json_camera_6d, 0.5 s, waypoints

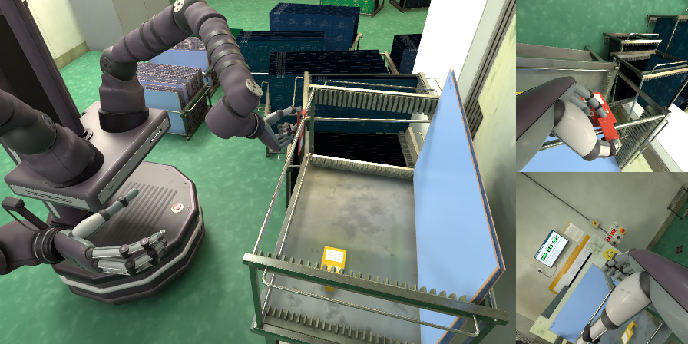R -198 75 582, 84 -46 29, 52 53 -67, 114, tips 15 -24 137, 21 109 141, 4 109 141, -13 110 136, -28 111 118. L 107 -144 931, 84 -39 37, 0 -68 -73, 26, tips 15 -9 140, 15 -64 141, 7 -36 71, -9 -34 63, -23 -34 56. Camera 1234, -6 -74 -67
{"right": {"position": [-0.198, 0.075, 0.582], "rotation": [-0.156, -0.714, -0.683, 0.524, 0.526, -0.669], "gripper": 0.114, "thumb": [0.015, -0.024, 0.137], "index": [0.021, 0.109, 0.141], "middle": [0.004, 0.109, 0.141], "ring": [-0.013, 0.110, 0.136], "little": [-0.028, 0.111, 0.118]}, "left": {"position": [0.107, -0.144, 0.931], "rotation": [-0.537, -0.620, 0.573, 0.002, -0.680, -0.734], "gripper": 0.026, "thumb": [0.015, -0.009, 0.140], "index": [0.015, -0.064, 0.141], "middle": [0.007, -0.036, 0.071], "ring": [-0.009, -0.034, 0.063], "little": [-0.023, -0.034, 0.056]}}

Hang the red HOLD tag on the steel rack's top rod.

{"right": {"position": [-0.198, 0.075, 0.582], "rotation": [-0.157, -0.714, -0.682, 0.525, 0.525, -0.670], "gripper": 0.114, "thumb": [0.015, -0.024, 0.137], "index": [0.021, 0.109, 0.141], "middle": [0.004, 0.109, 0.141], "ring": [-0.013, 0.110, 0.136], "little": [-0.028, 0.111, 0.118]}, "left": {"position": [0.108, -0.135, 0.939], "rotation": [-0.535, -0.620, 0.573, 0.002, -0.680, -0.734], "gripper": 0.010, "thumb": [0.014, -0.013, 0.140], "index": [0.016, -0.060, 0.140], "middle": [0.007, -0.036, 0.072], "ring": [-0.009, -0.034, 0.063], "little": [-0.022, -0.033, 0.057]}}
